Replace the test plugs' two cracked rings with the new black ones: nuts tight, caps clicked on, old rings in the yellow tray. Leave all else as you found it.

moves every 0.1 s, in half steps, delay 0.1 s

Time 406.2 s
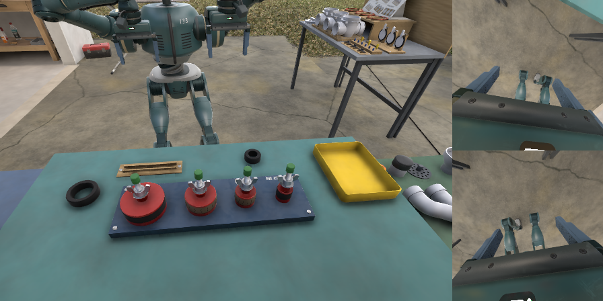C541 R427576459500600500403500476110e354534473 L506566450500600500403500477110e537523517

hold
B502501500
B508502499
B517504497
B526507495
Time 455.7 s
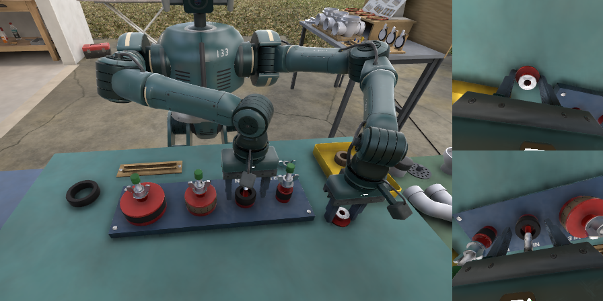C541 R517609334500600500401500490073e448551364 L571618324500600500401500490047e595552395

R496416502500500500532 L500468500
R488404503e495448516 L500436498
R465408510 L498412500
R443422514 L492400501
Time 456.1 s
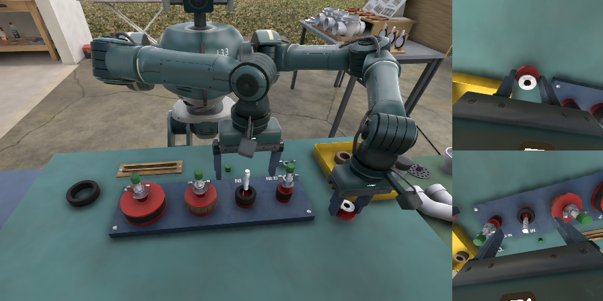C541 R515591334500600499401500490109e448543367 L572609324500600500401500490047e595549396

R422448518 L476400502e480454503
R408470523 L455410507
R400486523 L431432511
R398496523 L411456516
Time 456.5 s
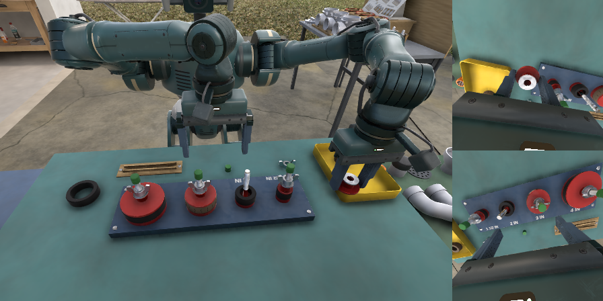C541 R497580339500600499401500490110e431535367 L564588325500600500401500490047e591540396

R400502525e397498517 L401478517
R400502525e398500523 L397492517
R398502525e402506527 L395498516
R398502523e405512533 L397500517
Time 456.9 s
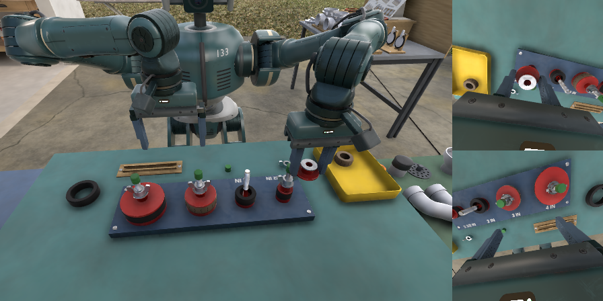C541 R475580344500600499401500490110e407534370 L542584329501600500401501490047e584535393

R398502523e407516539 L396500519
R400502525e413518544 L401502517
R398502525e416522548 L423510512
R404502523e424524551 L451518508
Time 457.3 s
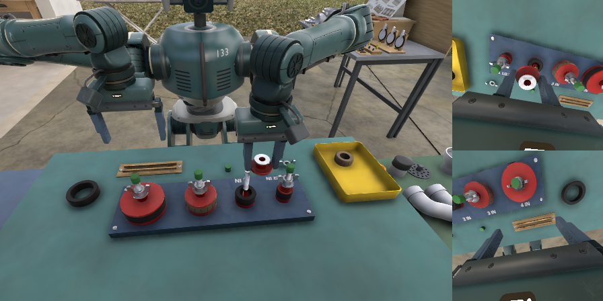C541 R452580349500600499401500490110e387538379 L520584333501600500400501490047e573532388

R422500518 L478512504
R443500514
R469500508
hold
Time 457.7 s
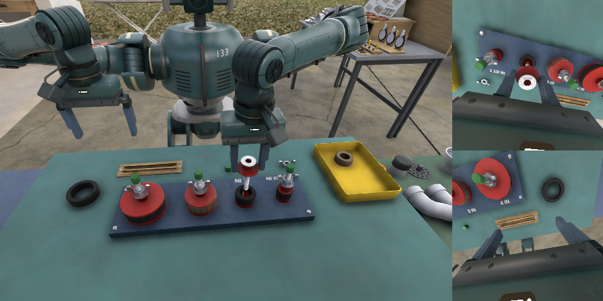C541 R437580353500600500401500490110e373542388 L516586334500600500401500490047e570532386

hold
hold
L500500500
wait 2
L500506500
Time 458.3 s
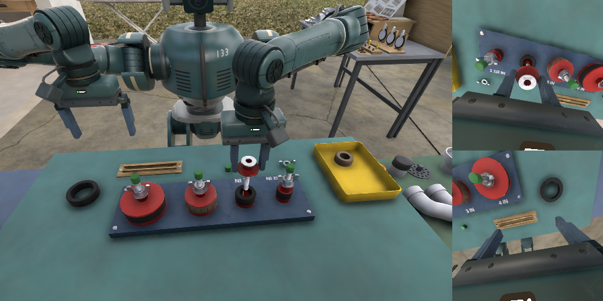C541 R436580353500600500401500490110e373543389 L516586334500600500401500490047e570532386

L500512500
L500512502
L500510502
L500506500
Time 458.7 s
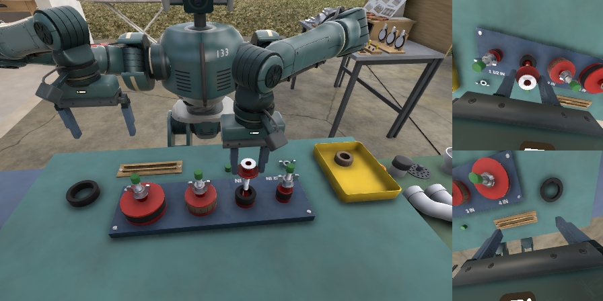C541 R436580353500600500401500490110e373543389 L516589334500600500400500490047e570533386

hold
hold
hold
L500512500
L500524500e500502498
